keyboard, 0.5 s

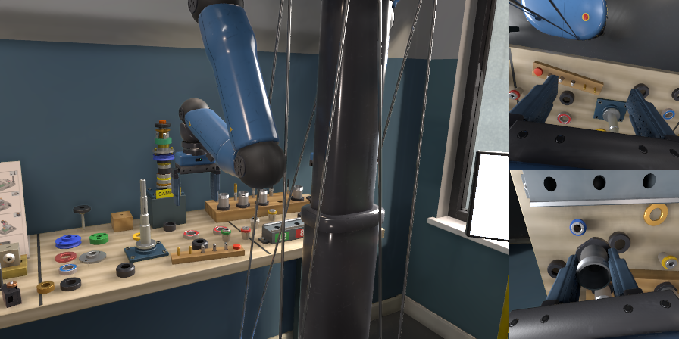R 262 409 1472, -1 100 0, -80 0 -61, 39. L -149 326 1017, 0 100 0, -89 0 -46, 94. Base. Camera 548, 0 24 97, 100 -2 0

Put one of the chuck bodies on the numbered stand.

R> d61 f1 s30 e19 x10
